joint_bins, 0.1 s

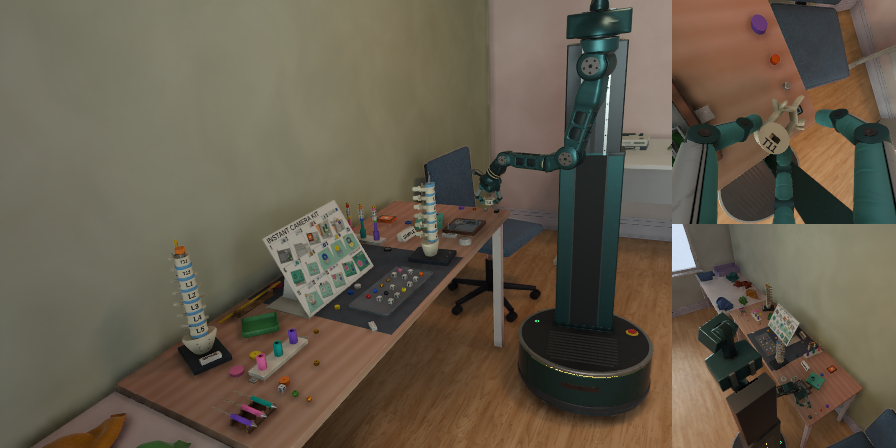R joints 109 7 84 6 -51 119, -128 -403 93, -54 -8 -84, -43 89 19, 56, tips 0 -38 152, 43 25 152, -19 11 154. Torso joints 768. Base. Camera 2145 -4 841, -83 -44 -33, -43 90 -12

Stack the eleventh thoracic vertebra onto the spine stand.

125 131 140 129 114 128 72 128 128 128 128 128 128 128 128 128 128 128 128 128
